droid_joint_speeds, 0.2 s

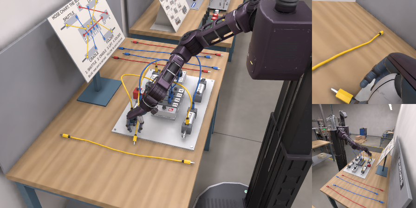R joints 53 20 -94 73 21 -43 87, 542 -5 909, -1 21 -98, 100 0 -1, 13, tips 12 21 105, 13 58 105, 6 36 62, -8 34 56, -18 33 50. Torso joints 872. Base. Camera 392 937 1839, 5 -77 -64, -100 -6 -1

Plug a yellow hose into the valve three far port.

[-0.14, -0.27, -0.06, -0.13, -0.66, -0.48, 0.30, 0.83, 0.000, 0.000, 0.000, 0.000, 0.000, 0.000, 0.000, 0.000, 0.000, 0.000, 0.000, 0.000, 0.000, 0.000, 0.000, 0.000, 0.000, 0.000, 0.00]
